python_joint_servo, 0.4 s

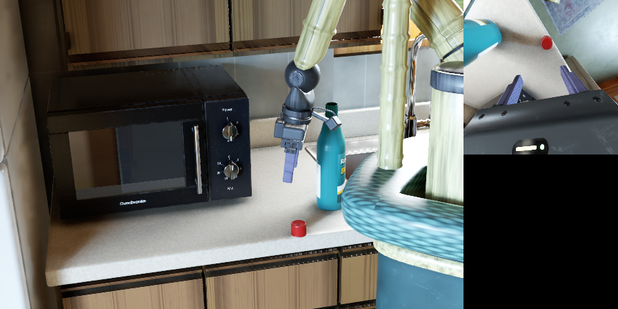R joints -81 39 7 122 -12 13 -14, 86 439 320, -2 13 -99, -93 -36 -3, 76. Torso joints 870. Camera -1191 -263 913, 78 52 -35, 55 -84 -4
arm.servo_j([-1.406, 0.678, 0.118, 2.125, -0.210, 0.219, -0.248])
arm.gripper.move(0.076)
torso.move(0.870)

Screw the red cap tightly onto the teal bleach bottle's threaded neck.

arm.servo_j([-1.478, 0.827, 0.076, 2.113, -0.261, 0.170, -0.262])
